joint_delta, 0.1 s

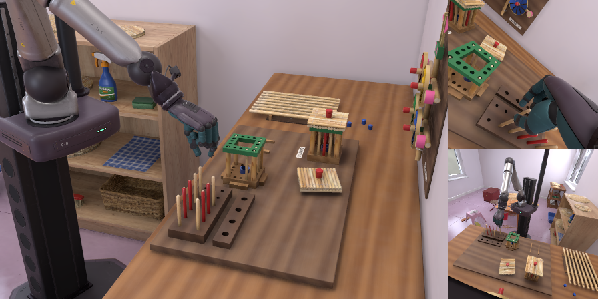R joints 36 24 53 119 -64 9 44, 516 121 160, 8 3 -100, 91 40 9, 7, tips 15 31 124, 15 62 125, 7 43 74, -10 40 66, -22 39 60. Torso joints 672. Base. Camera 1224 -633 684, -58 68 -45, 76 65 0

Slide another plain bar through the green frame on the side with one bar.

R445483408518465448543501t500500500i500500500m500500500r500500500l501500499 B500500500
